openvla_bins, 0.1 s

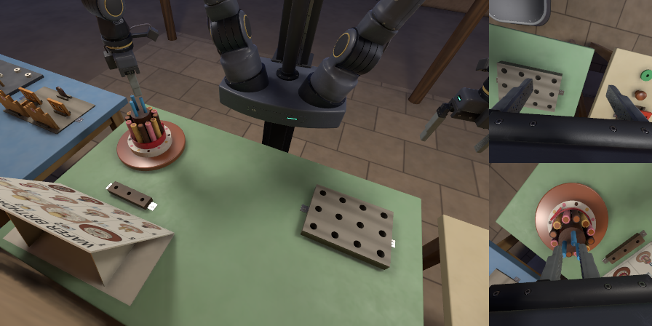R -318 -218 704, -3 62 78, 45 70 -55, 24. L 491 -53 566, -3 62 78, 96 24 -16, 110. Base. Camera 659, 3 -62 -78

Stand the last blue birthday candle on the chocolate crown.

117 117 130 128 128 128 56 128 128 128 128 128 128 255 128 128 128
